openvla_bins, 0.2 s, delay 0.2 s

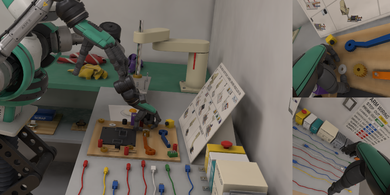R -116 -60 1215, -8 95 31, 99 9 -4, 96, tips 15 -12 123, 21 106 124, 4 106 125, -13 107 122, -28 104 102. L -1 130 1895, -8 95 31, -84 11 -54, 23, tips 17 -21 106, 17 -73 107, 6 -44 75, -10 -40 66, -21 -39 60. Base. Camera 713, 8 -95 -31

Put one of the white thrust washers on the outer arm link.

128 128 128 128 128 128 255 128 128 128 128 128 128 128 128 128 128 128 128 128 128 128 128 129 129 128 128 128 61 128 128 128 128 128 128 128 128 128 128 128 128 128 128 128 128 128 128
